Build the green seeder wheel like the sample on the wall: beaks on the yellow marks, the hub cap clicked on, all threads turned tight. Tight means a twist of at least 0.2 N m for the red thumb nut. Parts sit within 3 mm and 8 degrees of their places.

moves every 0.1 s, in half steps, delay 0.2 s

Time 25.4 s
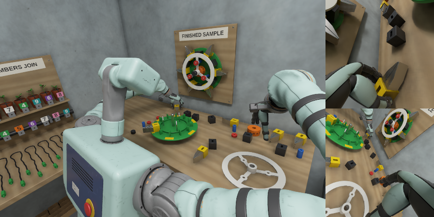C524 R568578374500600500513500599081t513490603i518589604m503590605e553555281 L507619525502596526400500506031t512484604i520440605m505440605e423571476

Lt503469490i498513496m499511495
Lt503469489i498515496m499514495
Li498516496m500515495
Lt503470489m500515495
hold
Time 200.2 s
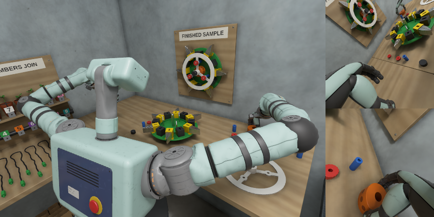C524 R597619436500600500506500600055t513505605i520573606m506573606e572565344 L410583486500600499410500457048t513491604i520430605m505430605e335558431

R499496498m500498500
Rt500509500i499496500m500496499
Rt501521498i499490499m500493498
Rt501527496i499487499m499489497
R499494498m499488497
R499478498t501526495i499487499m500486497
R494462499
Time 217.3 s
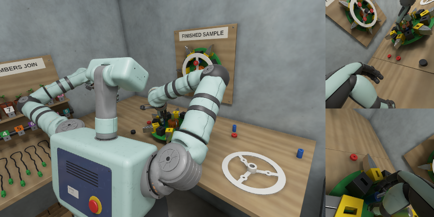C524 R485607456502600500522500598026t513519605i520559605m505558606e535536389 L409583486500600499410500457048t513491604i520430605m505430605e335558431

R502458496t500499500i500502501m500502500
R504432495t500497500i500503501m500503500
R510416496500498500500i500502500
R535424492500494500500
R566446489500490500500
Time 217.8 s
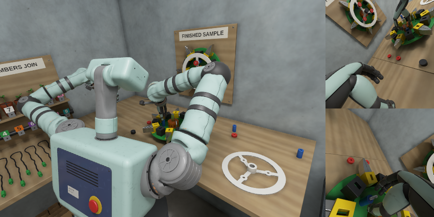C524 R485598455502600500522500598030t513518605i520561606m505561606e535533386 L409583486500600499410500456048t513491604i520430605m505430605e335558431

R589482487501486502500
R599514485501484502500
R604526484500484500500e569544452
R602528485500484500500
R601528484500484500500
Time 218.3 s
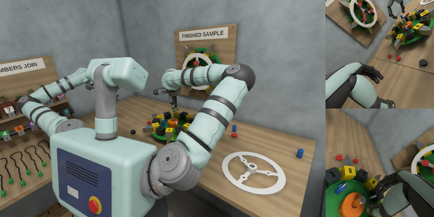C524 R507590453501600500510499600033t513516605i520562605m505562606e553538370 L410583486500600499410500457048t513491604i520430605m505430605e335557431

R601528484500484500500
R602528485500484500500
R602528485500484500500
R602528485500484500500
R601528484500484500500
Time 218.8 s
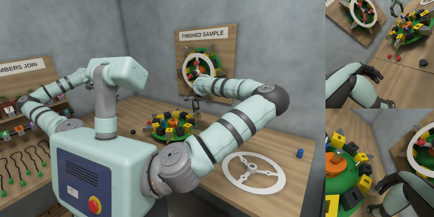C524 R532597450501600501496499600033t513516605i520562605m505562606e564549359 L409583486500600499410500457048t513491604i520430605m505430605e335557431

R601528484500482500500
R599526485500482500500
R597526486499484498500e510530496
R589524487499486498500e505524504
R567518491500488500500e503520508
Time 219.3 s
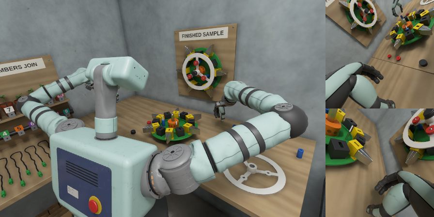C524 R560606446499600501480499598033t513516605i520562605m505562606e570560350 L409583486500600499410500457048t513491604i520430605m505430605e335557431

R543510494502492499500
R520504494
hold
hold
hold
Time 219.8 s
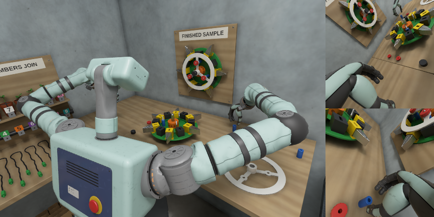C524 R576611444499600501471499596033t513516605i520562605m505562606e571564350 L410583486500600499410500457048t513491604i520430605m505430605e335557431

hold
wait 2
R497496499
hold
hold
R499498498
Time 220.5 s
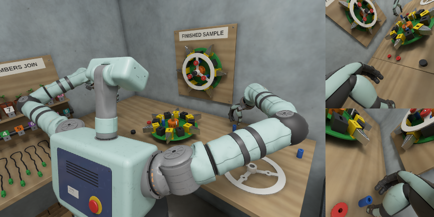C524 R576610444500600501471499596033t513516605i520562605m505562606e571564350 L410583486500600499410500457048t513491604i520430605m505430605e335557431

hold
R498506497t500507500i500495500m500494500
R498518494497500499500
R498528494t500507500i500494500m500494500
R498530497t500505500i499494500m500494500
R499522498t500505500i500494500m500494500
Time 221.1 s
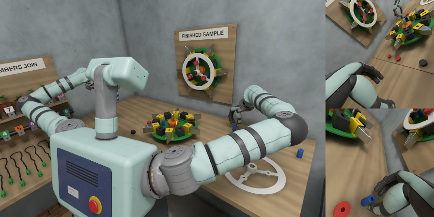C524 R576615444500600499471501596021t513523605i520557605m505556606e572565350 L409583486500600499410500456048t513491604i520430605m505430605e335557431

Rt500505500i500494500m500494500
Rt500506500i500494500m500494500
Rt500501499i500499499m500496499
Rt501507498i499497499
Rt501512496i499495498m500496497
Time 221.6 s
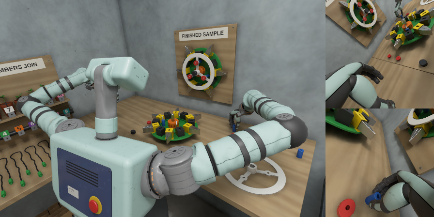C524 R576618444500600499471501596012t513526606i521551606m505550606e572567351 L409583486500600499410500457048t513491604i520430605m505430605e335557431

Rt501515495i499493498m500495497
hold
hold
R498478497
R496460498m499494497
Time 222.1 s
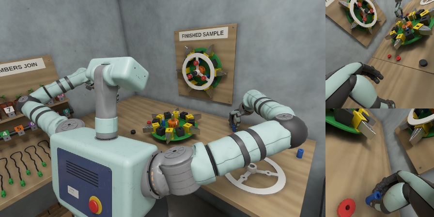C524 R576618444500600499471501596010t513528604i521551606m506549605e572567351 L410583486500600499410500457048t513491604i520430605m505430605e335557431

R487448501500498500500
R473444505500494500500
R446450512500488500500
R420458520500482500500
R406464524500480500500e488480534
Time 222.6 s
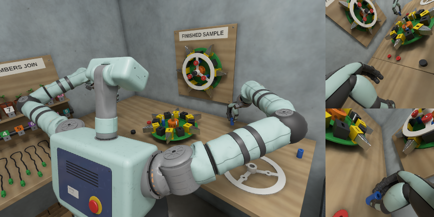C524 R571607445500600499468501595009t513528604i521551606m505549605e571563351 L410583486500600499410500456048t513491604i520430605m505430605e335557431

R402466524500478500500e486480537
R400468525501478502500e484486546
R402470524501478502500e482488547
R402468524500478500500
R400468525500478500500
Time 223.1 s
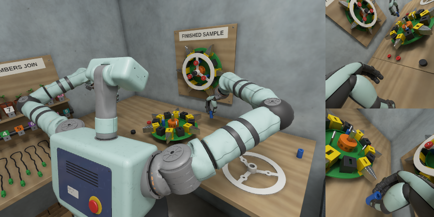C524 R545598452500600500450501587009t513528604i521551606m505549605e568558359 L409583486500600499410500456048t513491604i520430605m505430605e335557431

R400468525501478502500t502512496i498492497m500495498
R402468524501478502500
R407470521500480500500e462486557
R416474520501482502500e461486551
R442494513501486502500
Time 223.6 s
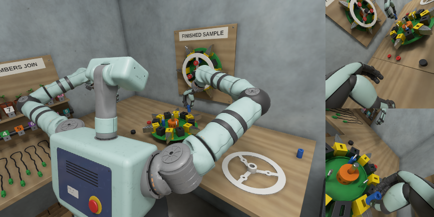C524 R516589460501600499432501573010t513528604i521551605m505549605e558553377 L409583486500600499410500456048t513491604i520430605m505430605e335557431

R472514504
R492514498
hold
hold
hold
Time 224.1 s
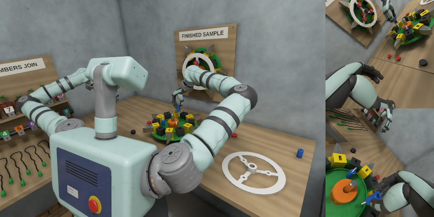C524 R507590462500600499427501569010t513528604i521551605m505549605e555553381 L409583486500600499410500457048t513491604i520430605m505430605e335557431

R501498497500498500500
R501498497
R501500497
R502504499499500503500
R502506499499500506500
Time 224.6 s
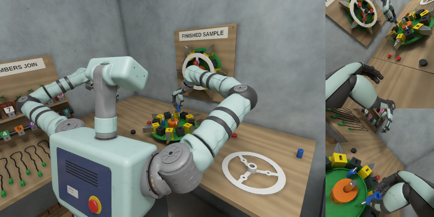C524 R507591462500600499427501568010t513528604i521551605m505549605e555553382 L409583486500600499410500456048t513491604i520430605m505430605e335557431

R502508499499500506500
R501508497500498504500
R501508497
R502508496
R501508497
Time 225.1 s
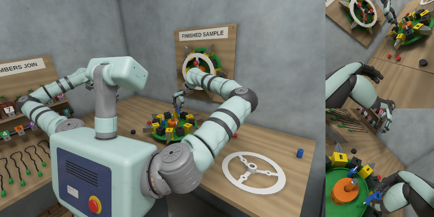C524 R507594463496600499426498567010t513528604i521551605m505549605e556556382 L409583486500600499410500457048t513491604i520430605m505430605e335557431

R501508497
R501510497
R501508497
R501508497
R501508497
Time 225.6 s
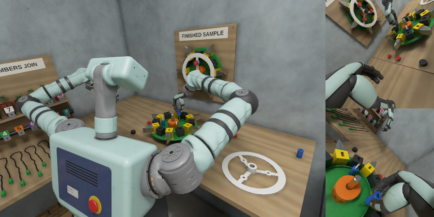C524 R507597463496600499426498567010t513528604i521551605m505549605e556558382 L409583486500600499410500456048t513491604i520430605m505430605e335557431

R501508497
R501508497
R500508496
R500508496
R501508497
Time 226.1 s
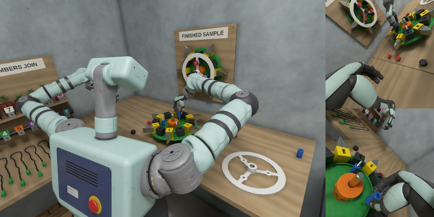C524 R507600463496600499426498567010t513528604i521551605m505549605e557560382 L409583486500600499410500457048t513491604i520430605m505430605e335557431

R501508497
R501508497
R501508497
R501508497
R501508497
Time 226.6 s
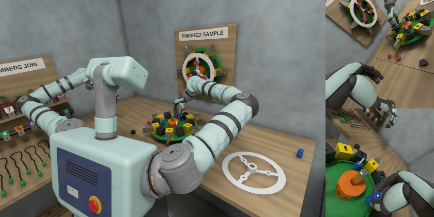C524 R507603463496600499426498567010t513528604i521551605m505549605e557561382 L409583486500600499410500457048t513491604i520430605m505430605e335557431

R501508497
R501508497
R501508497
R501506497t501506498i499496499m500498499
R501504497t499500500i500499500m500499500
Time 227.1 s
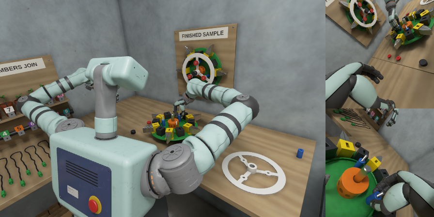C524 R507606463496600499426498567010t513528604i521551605m505549605e557563382 L409583486500600499410500456048t513491604i520430605m505430605e335557431

Rt500499500i500501500m500501500
Rt500499500i500502500m500502500
Rt500498500i500503500m500503500
Rt500498500i500503500m500503500
Rt500494500i500506500m500508500
Ri499505500
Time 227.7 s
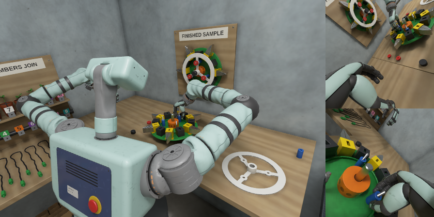C524 R507607463496600499426498567015t512525605i521554606m505552605e557563382 L409583486500600499410500456048t513491604i520430605m505430605e335557431

hold
R501496494
hold
hold
hold
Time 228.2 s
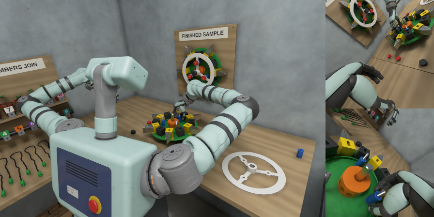C524 R507607463496600499426498567027t512520605i520559606m505559605e558563382 L409583486500600499410500456048t513491604i520430605m505430605e335557431

R501478497
R502456496t500498500i500502500m500502500e493474500
R510432489500504500500t500497500i500503500m500503500e494464494
R522422482500510500500e502464480
R549442465500520500500
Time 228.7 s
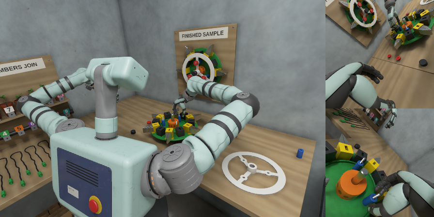C524 R508601462496600499426498568029t512519605i520560606m505560605e557560382 L409583486500600499410500457048t513491604i520430605m505430605e335557431

R574470449500530500500
R588496440500534500500
R589510439499534498500
R588514440499536498500
R588514440499536498500e521498416
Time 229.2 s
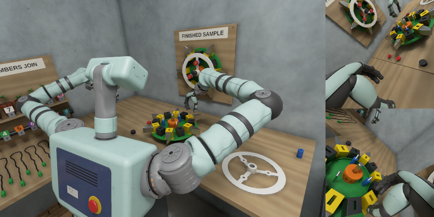C524 R525592451496600500445498584033t512517605i520562606m505562605e564554366 L409583486500600499410500457048t513491604i520430605m505430605e335557431

R588516440499534498500
R588514440499534498500
R588514440499536498500
R588514440499536498500
R588516440499536498500
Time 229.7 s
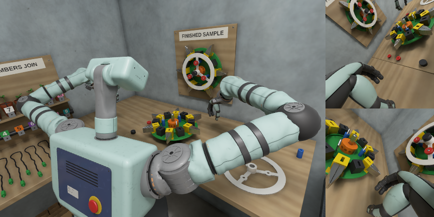C524 R550597435497600501476498597033t512517605i520562606m505562605e570554342 L409583486500600499410500457048t513491604i520430605m505430605e335557431

R586514441499536498500
R586514441499536498500
R586514441499534498500
R588516440499534498500
R588514440499536498500
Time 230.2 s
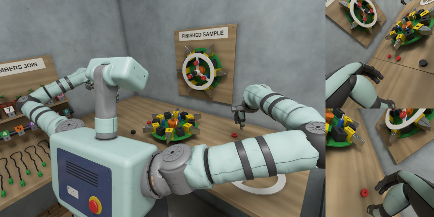C524 R574602419498600501511499599033t512517605i520562606m505562605e569557323 L410583486500600499410500457048t513491604i520430605m505430605e335557431

R586514441499536498500
R586514441499536498500
R586514441499536498500
R586514441499536498500
R583514443499534498500
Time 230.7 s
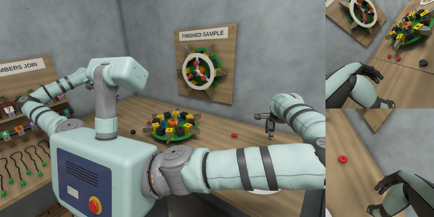C524 R599606403499600501543499590033t512517605i520562606m505562605e566559312 L410583486500600499410500457048t513491604i520430605m505430605e335557431

R576512448499532498500
R557508459499524498500
R538504474499516498500
R518500487
hold
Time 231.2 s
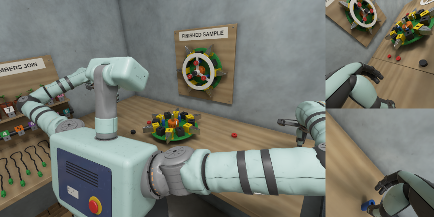C524 R619610389500600501568500574033t512517605i520562606m505562605e565559309 L410583486500600499410500456048t513491604i520430605m505430605e335557431

hold
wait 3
R498498501
R497498502
R498496501
hold
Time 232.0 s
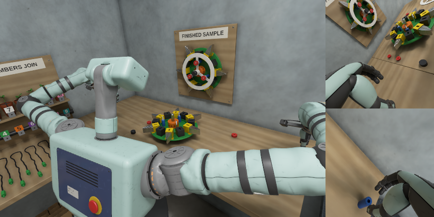C524 R620611389500600500568500573033t512517605i520562606m505562605e565559309 L410583486500600499410500457048t513491604i520430605m505430605e335557431

hold
R495512496500502500500t501504500i500496500m500497500
R491526494t501506500i500494500m500495500
R494528494i500494500m500495500
R498526497t500505500i500494500m500495500
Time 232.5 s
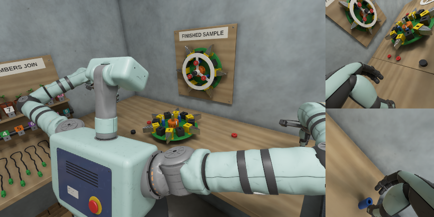C524 R620612389500600500568500573031t512517605i520561606m505562605e565559309 L410583486500600499410500457048t513491604i520430605m505430605e335557431

R499514498t500504500i500494500m500495500
R497502499t500504500i500494500m500495500
Rt500504500i500493500m500495500
Rt500505500i500493500m500495500
Rt500499500i500499499m500494500
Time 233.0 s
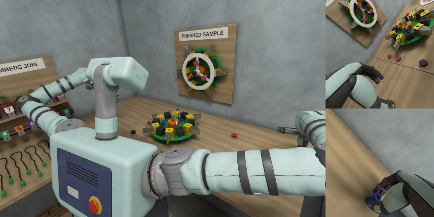C524 R619618388500600500569500573014t513525605i520551606m505553605e565560309 L410583486500600499410500456048t513491604i520430605m505430605e335557431

Rt500503499i499496498m500499499
Rt501508498i499494498m500498499
Rt501513496i499493498m500498498
Rt501512497
Rm500496498
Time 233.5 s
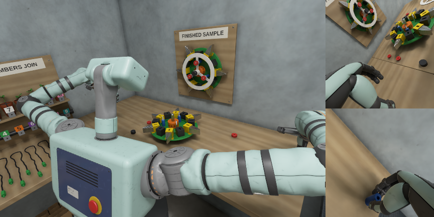C524 R619618388500600500569500573011t512525605i521548606m505550605e565560309 L410583486500600499410500456048t513491604i520430605m505430605e335557431

R499494498
R493482500t502510497
R483468506500502500500
R453466520
R425472531500502500500
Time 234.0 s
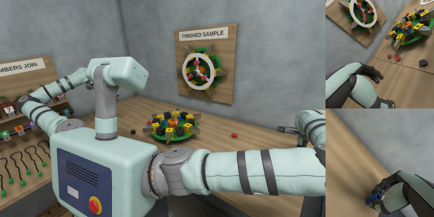C524 R618616389500600500569500573010t512527605i521548606m506550605e565559308 L410583486500600499410500457048t513491604i520430605m505430605e335557431

R410474538500504500500
R405474541500504500500t503512497i498492498m499495498
R403476542501504502500t504513496i497492497m499494497
R403476542501504502500i497491497
R405474541
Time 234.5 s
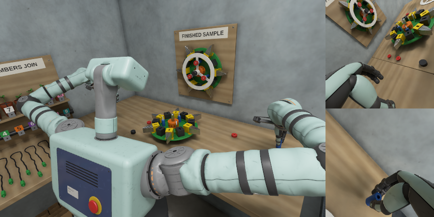C524 R599609397501600500571499570009t512527604i521548606m506550605e565558308 L410583486500600499410500456048t513491604i520430605m505430605e335557431

R405476541499504503500m500495498
R405476541
R405476541501504502500e514490564
R404474539500504500500
R404474539500504500500
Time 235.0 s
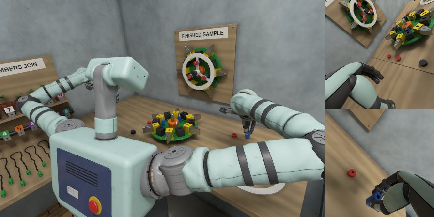C524 R573603409500600500573500568009t513527605i521548606m505549605e568558318 L410583486500600499410500456048t513491604i520430605m505430605e335557431

R405476541501504502500
R405476541501504502500
R405474541
R405474541498504501500
R404476539
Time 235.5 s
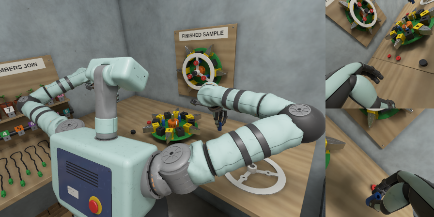C524 R547597421500600500576499565009t513527605i521548606m505549605e569553341 L409583486500600499410500456048t513491604i520430605m505430605e335557431

R404476539501504502500
R406476538501504502500
R409474539501504502500
R410476538501504502500t501513496
R419480532
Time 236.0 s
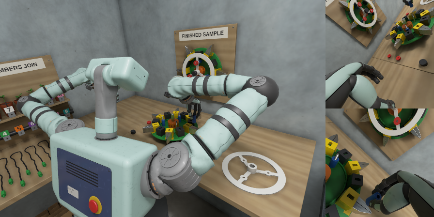C524 R520591432500600499578500562009t513527605i521548606m505549605e557541367 L409583486500600499410500456048t513491604i520430605m505430605e335557431

R446498520
R475516509503500501500
R494514502t502511497i498492497m500496498
Rt502509498m500497499
R501498497
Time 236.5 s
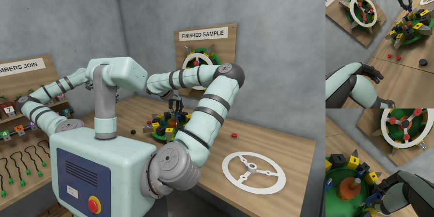C524 R502590440500600500580500560009t512527604i521548606m505550605e543535381 L409583486500600499410500456048t513491604i520430605m505430605e335557431

Rt502510497i499493498
hold
hold
R504498495
hold
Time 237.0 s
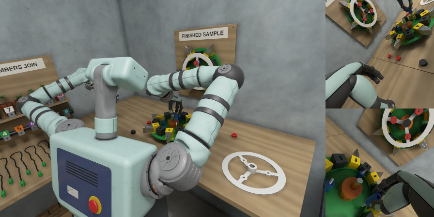C524 R502590440500600500580500560009t512527605i521547606m505550605e543535381 L409583486500600499410500456048t513491604i520430605m505430605e335557431

hold
hold
R500498496
R498500494503502501500
R498504494506502501500
R498506494507500500500t503510497i497493497
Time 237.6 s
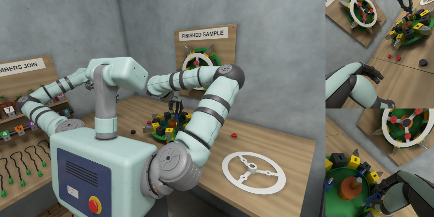C524 R502591440500600501580500560009t512527605i522547606m505550605e543535381 L409583486500600499410500457048t513491604i520430605m505430605e335557431

R498508494509500499500
R500508496
R501508497503500501500
R501508497
R502508496t503511497i498492497m500496498
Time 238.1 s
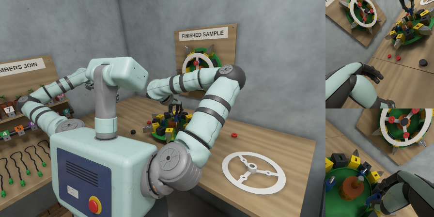C524 R502593439500600506580496560010t513526605i520548606m505550605e544536381 L409583486500600499410500457048t513491604i520430605m505430605e335557431

R502508496
R501508497
R501508497t502512497
R501508497
R500508496
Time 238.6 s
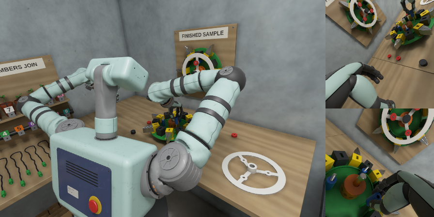C524 R502596439500600507580496560010t514526605i520548606m506549605e544538382 L409583486500600499410500457048t513491604i520430605m505430605e335557431

R500508496
R501508497
R501508497e505516508
R501508497
R501508497
